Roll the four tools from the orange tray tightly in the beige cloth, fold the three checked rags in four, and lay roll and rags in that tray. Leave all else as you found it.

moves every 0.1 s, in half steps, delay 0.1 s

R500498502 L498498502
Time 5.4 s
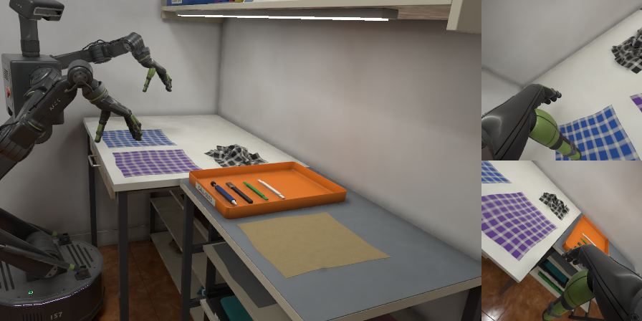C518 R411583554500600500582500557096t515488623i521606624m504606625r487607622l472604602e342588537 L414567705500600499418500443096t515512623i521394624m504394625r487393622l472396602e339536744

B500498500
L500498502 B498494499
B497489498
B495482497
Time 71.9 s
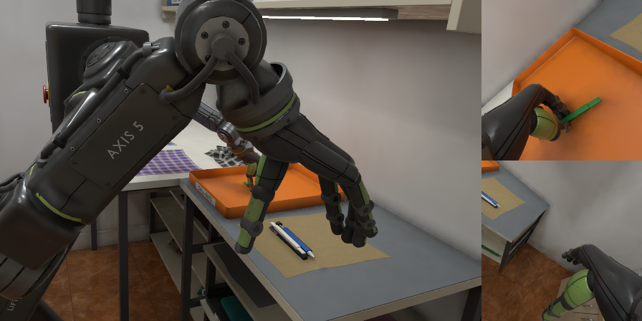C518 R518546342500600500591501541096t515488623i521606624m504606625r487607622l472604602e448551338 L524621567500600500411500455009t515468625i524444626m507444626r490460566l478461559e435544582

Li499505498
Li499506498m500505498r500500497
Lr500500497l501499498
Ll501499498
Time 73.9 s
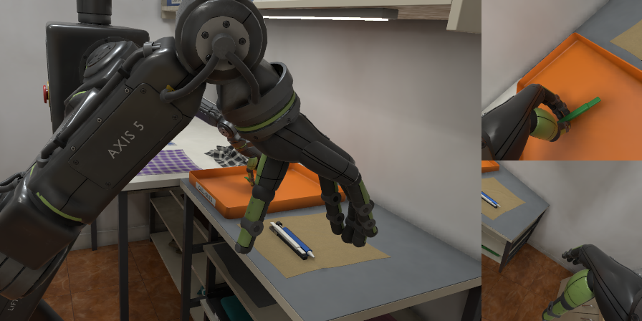C518 R518546342500600500591501541096t515488623i521606624m504606625r487607622l472604602e448551338 L524614566500600500411500455008t515466625i524443626m506443626r490457556l478458551e435539584

L505456477
L508464461500502500500
L511476447
L512488433
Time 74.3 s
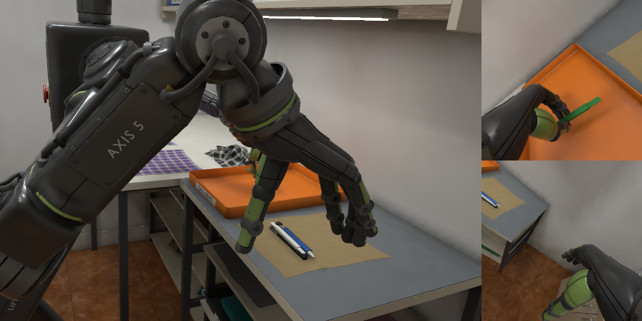C518 R518546342500600500591501541096t515488623i521606624m504606625r487607622l472604602e448551338 L525606561500600500411500455008t515466625i524443626m506443626r490457556l478458551e436538584

L514494425e545508479
L515498421
L515498421500502500500
L515500419
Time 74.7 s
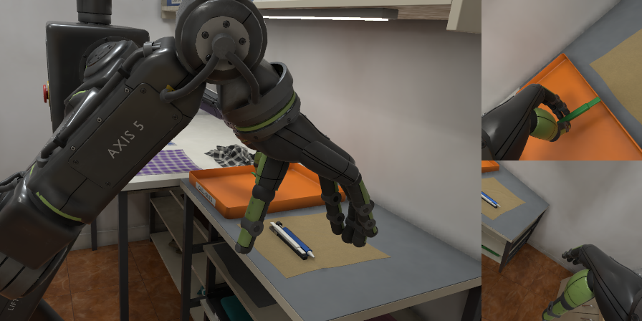C518 R518546342500600500591501541096t515488623i521606624m504606625r487607622l472604602e448551338 L528605545500600500410500455008t515466625i524443626m506443626r490457556l478458551e445540579

L515498421
L515498421e554510460
L515498421500502500500e554508457
L515498421e551510454
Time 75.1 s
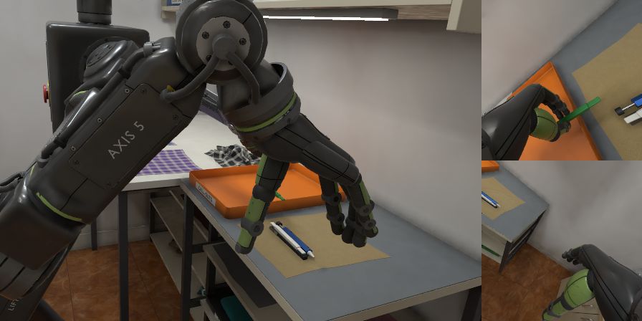C518 R518546342500600500591501541096t515488623i521606624m504606625r487607622l472604602e448551338 L532605525500600500410500456008t515466625i524443626m506443626r490457556l478458551e459544569

L515500423e547512451
L516502428e544514448
L515506432500502500500e540514449
L516510436e536514448
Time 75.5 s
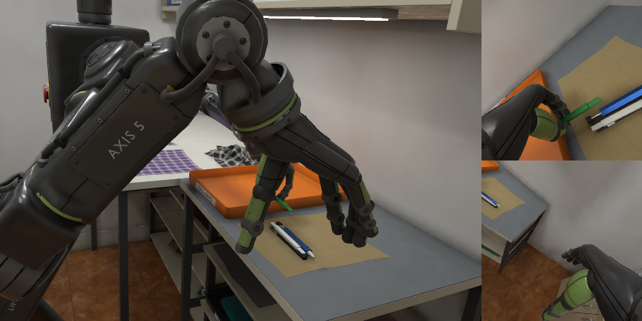C518 R518546342499600500591501541096t515488623i521606624m504606625r487607622l472604602e448551338 L536605511500600500410500457008t515466625i524443626m506443626r490457556l478458551e467546561

L515514440e531514449
L515516442e530514447
L514516444500502498500
L514514446
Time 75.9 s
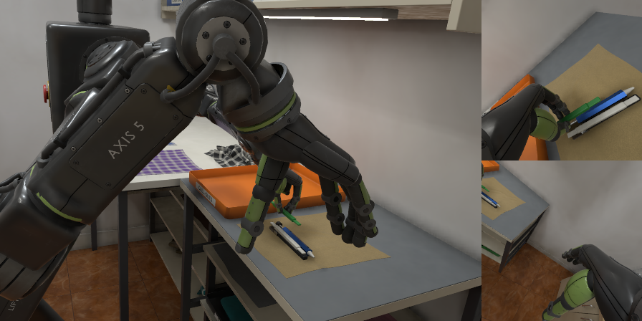C518 R518546342500600500591501541096t515488623i521606624m504606625r487607622l472604602e448551338 L540608497499600500409499458008t515466625i524443626m506443626r490457556l478458551e474549550

L513512450
L508508463
L505504477
hold
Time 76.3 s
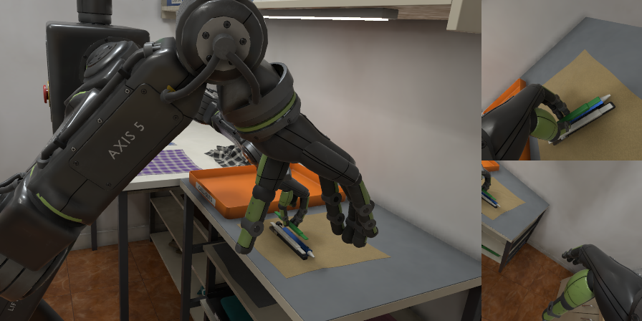C518 R518546342499600500591501541096t515488623i521606624m504606625r487607622l472604602e448551338 L543612486500600500409500458008t515466625i524443626m506443626r490457556l478458551e478552539

hold
hold
hold
L498500500
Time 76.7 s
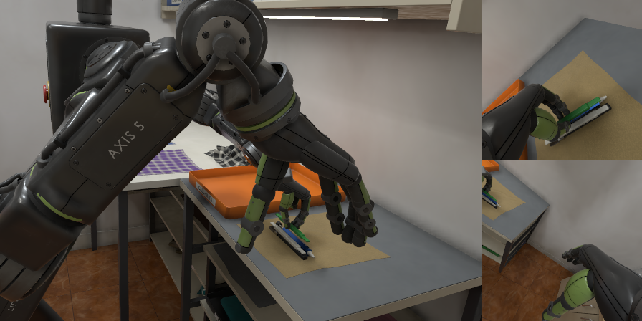C518 R518546342500600500591501541096t515488623i521606624m504606625r487607622l472604602e448551338 L543612485500600500409500459008t515466625i524443626m506443626r490457556l478458551e478552539

L498504500
L498508500
L496512501
L496512501
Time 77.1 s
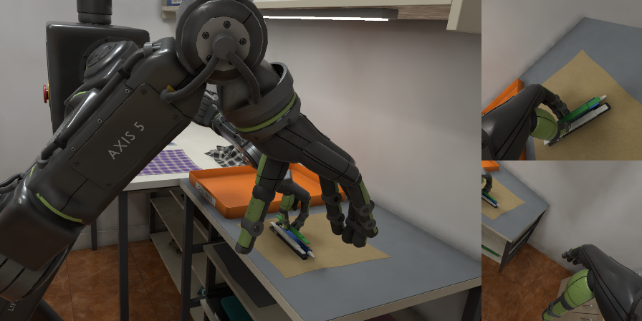C518 R518546342500600500591501541096t515488623i521606624m504606625r487607622l472604602e448551338 L543613485500600500409500458008t515466625i524443626m506443626r490457556l478458551e478553539

L496512501
L496510499
L498508500
L498504502
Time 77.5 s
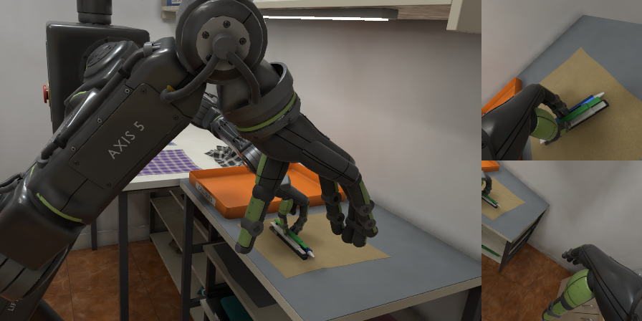C518 R518546342500600500591501541096t515488623i521606624m504606625r487607622l472604602e448551338 L543616485500600500409500459008t515466625i524443626m506443626r490457556l478458551e477554538

L498502502
Le504494499
hold
Lt500489497i499505498m499506497
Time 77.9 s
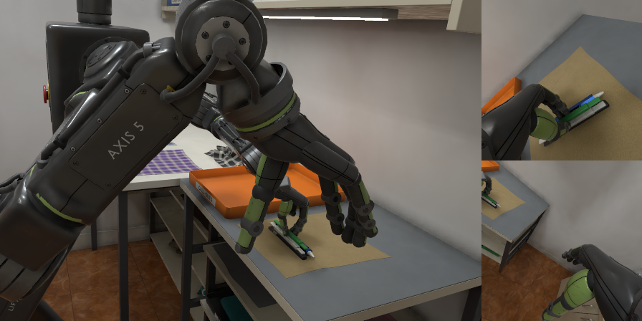C518 R518546342500600500591501541096t515488623i521606624m504606625r487607622l472604602e448551338 L542617485500600500409500458008t515466625i524444626m506443626r490457556l478458551e478554538

hold
Lt500492498i500504499m500505498
Lt500497500i500501500m500501500
Lt501501500i500499500m501499500
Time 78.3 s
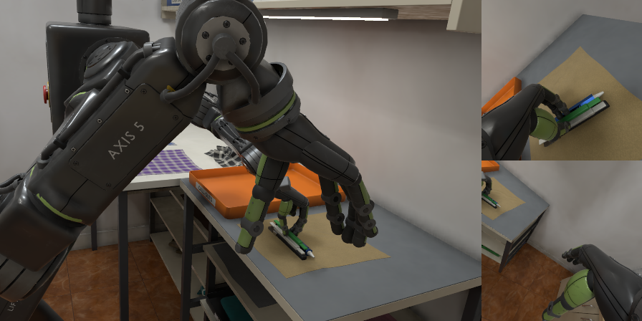C518 R518546342500600500591501541096t515488623i521606624m504606625r487607622l472604602e448551338 L542617485500600500409500458008t514466625i524444626m506443626r490457556l478458551e478554538

Lt500503500i500497500m500497500
Lt500505500i500495500m500495500
Lt500511499i500487499m500487499r500502504l501502502
Lt501507500i500490500m500490500r500501503l500501503
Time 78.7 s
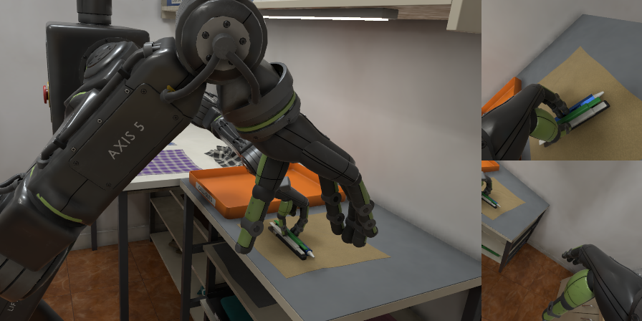C518 R518546342500600500591501541096t515488623i521606624m504606625r487607622l472604602e448551338 L543617485500600500409500458016t514470625i524440626m506439626r490457556l478458551e478554538

Lr500502507l501502506
Lr500500504l500501505
Lt500499500r500501503l500501502
Lr500500502l500500502
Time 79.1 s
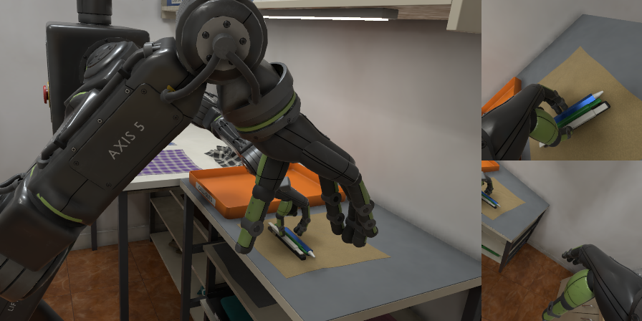C518 R518546342500600500591501541096t515488623i521606624m504606625r487607622l472604602e448551338 L543617485500600500409500458031t515476625i524431626m506431626r490459563l478461557e478554538

Lr500500502
Lr500500502
Lr500500502l500500501
Ll500500501
L498496502r500501501
L498494502
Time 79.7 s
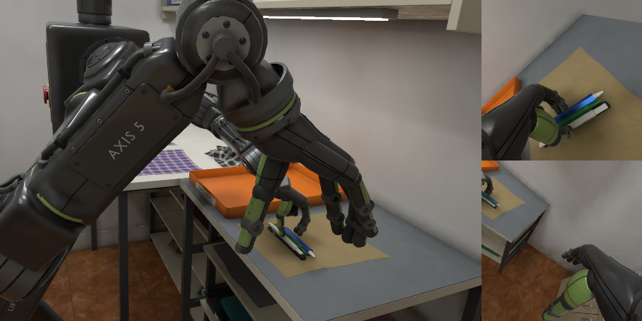C518 R518546342500600500591501541096t515488623i521606624m504606625r487607622l472604602e448551338 L543617485500600500409500459030t515476625i524431626m506431626r490459566l478461559e478554538

L497488503
L495482505
L492476507
L492474507
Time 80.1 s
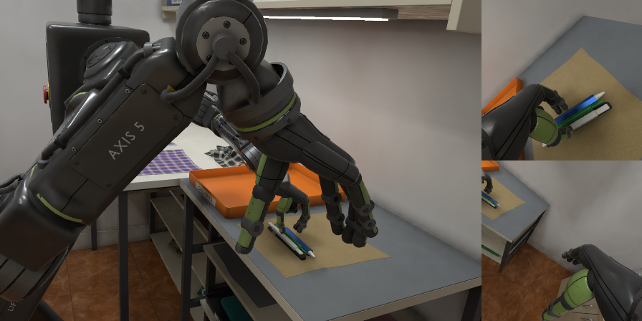C518 R518546342499600500591501541096t515488623i521606624m504606625r487607622l472604602e448551338 L542614485500600500409500459030t515476625i524431626m506431626r490460566l478461559e478553540

L492474507
L492474507
L495480505
L497486503
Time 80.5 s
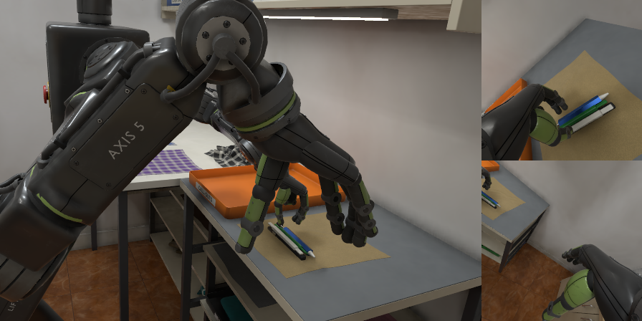C518 R518546342500600500591501541096t515488623i521606624m504606625r487607622l472604602e448551338 L541609486500600500409500459030t515476625i524431626m506431626r490460566l478461559e477551542

hold
hold
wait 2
Ri501500500r500492501l500499501
Ri502500500m501500500r500462496l502480507 L498498502
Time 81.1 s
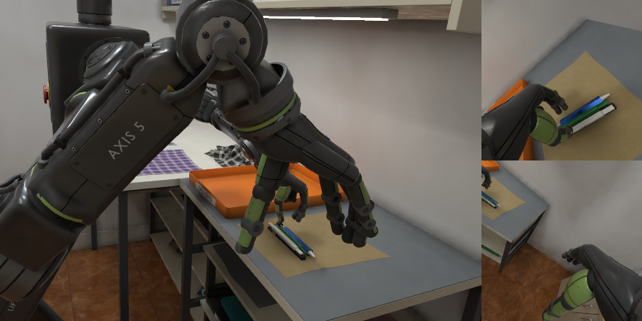C518 R518546342500600500591501541096t515488623i521606624m504606625r487605622l472604602e448551338 L541608487500600500409500459030t515476625i524431626m506431626r490460566l478461559e478551542

Rm502500500r502437471l505448498
Ri502500500m502500500r502445450l507437472
Rr502472451l505457452
Rr501495471l503484462
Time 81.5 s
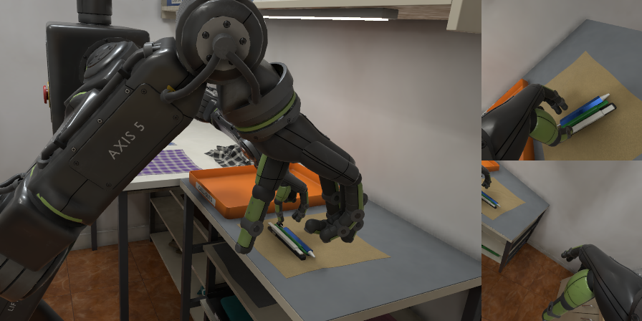C518 R518546342500600500591501541096t515488623i523605624m506606625r489541585l478544591e448551338 L541608487500600500409500459030t515476625i524431626m506431626r490460566l478461559e478551542

Rl500501482
Rl500501495
R498500508t500511501i500485501m500488500r500500499l500501496 L495498503t500501500i500499500m500499500
R502506519t500512501r500500499 L493498505500502500500
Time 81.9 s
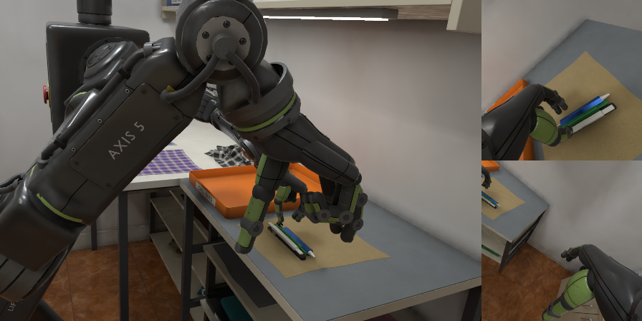C518 R518546342500600500591501541096t515488623i524605624m506606625r490540567l478539562e448551338 L541608487500600500409500459030t515476625i524431626m506431626r490460566l478461559e478551542

R506518536500498500500t500513501i500487500m500488500 L490498510
R510528557t500512500i500490500m500488500 L485498513500504500500
R515536573500496500500t500513500i500488500m500488500 L480498516
R517542581t500512500i500488500m500488500 L477498520498504500500
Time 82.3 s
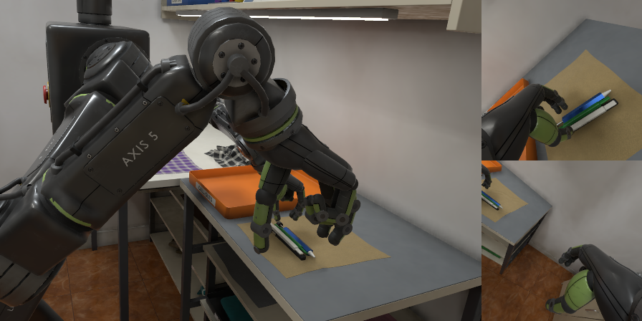C518 R521553354499600500591501542064t515507624i524584626m506587625r490540566l478539559e447554340 L538608489500600500408500461032t515476625i524430626m506430626r490460566l478461559e476551546

R517542583500496498500t500511500i500489500m500488500 L477496520498504500500e489492524
R517542583500496498500t500511500i500495500m500488500 L477496520500504500500
R517544581500496498500t500510500i500495500m500495500 L477496520500504500500
R519544584t500502500i500496500m500495500 L475498519500504500500
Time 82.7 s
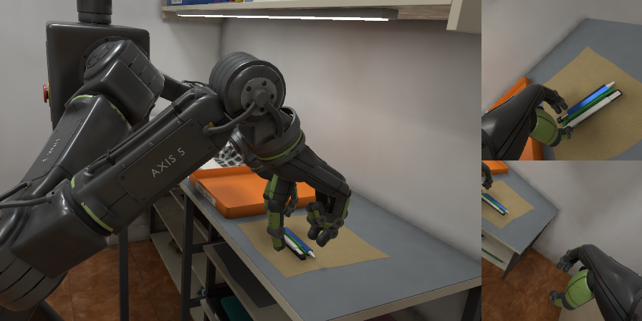C518 R525561369499600499590501545041t515518624i524574626m506574625r490540566l478539559e447556341 L534608493501600500407500463032t515476625i524430626m506430626r490460566l478461559e473550550

R517542583500496500500t500503500m500497500 L475498519500504500500
R517542583t500502499m500497499 L478498518500504502500
R517544583500496498500t501510498i499495499m500494498r500500498l501500498 L478498518500504502500
R517544581500496498500t500502500i500498500m500498500r500500499l501500500 L477496520500504500500
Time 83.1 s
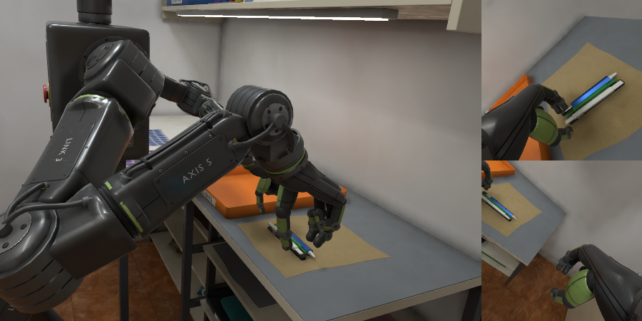C518 R530573389499600499588501547031t515524624i524570625m506570625r490540566l479539559e453556341 L529608497500600500406500466032t515476625i524430626m506430626r490460566l478461559e469549557

R517542581500496498500t500506499i500496499m500497499r500500498l500500499 L475496519500504500500
R519542584500496498500t499496501i500502500m500502501r500500501l500500501 L477496520500504500500
R517544581 L478498518500504500500
R516544579500496498500t500496501e577468496 L479502514500504500500e488492518
